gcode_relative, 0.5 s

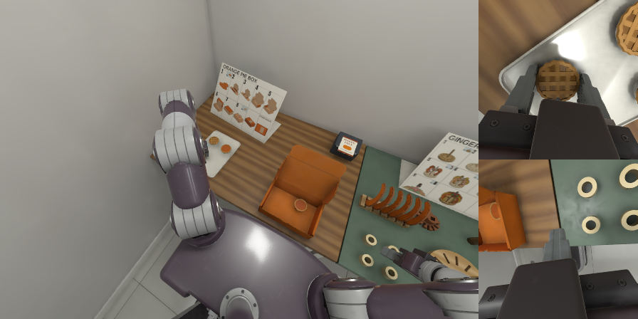R 299 -352 171, 37 31 -88, 1 -94 -33, 0. L 372 490 22, 18 17 -97, 68 -73 0, 58. Base. Camera 2 35 838, 46 27 -84, 50 -87 0

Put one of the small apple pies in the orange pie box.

T2 G91 G1 X0.3 Y0.8 Z9.1 A0.0 B0.0 C0.0 S55.4
